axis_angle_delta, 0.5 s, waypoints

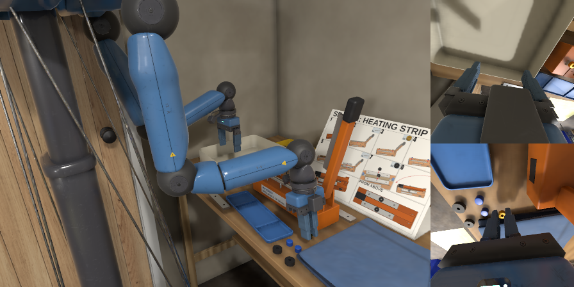R 385 -369 820, -1 -18 -98, 100 -6 0, 15. L 478 134 913, 0 0 -100, 0 -100 0, 94. Base. Camera -166 -844 1347, 48 81 -34, 84 -53 -8

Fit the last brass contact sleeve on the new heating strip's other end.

right position: 2.1 6.6 7.0; gripper: 1.0
left position: 0.0 0.0 0.0
base: 0.0 0.0 0.0
